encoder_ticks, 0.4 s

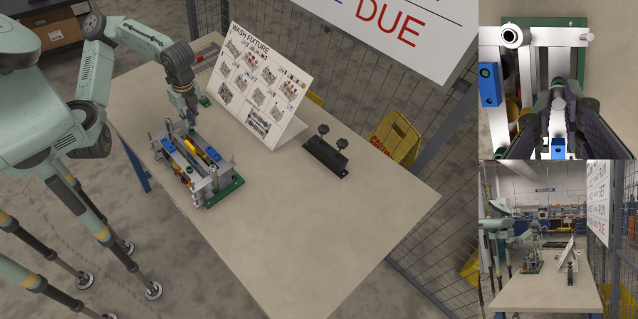R joints -52 114 60 127 -127 -97 6, 517 -115 169, 0 0 -100, 100 -1 0, 14. Torso joints 611. Base. Camera 175 -773 958, 38 45 -81, 76 -65 0
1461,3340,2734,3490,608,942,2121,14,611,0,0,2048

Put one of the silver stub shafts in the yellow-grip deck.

1439,3312,2719,3500,612,953,2130,7,611,0,0,2048
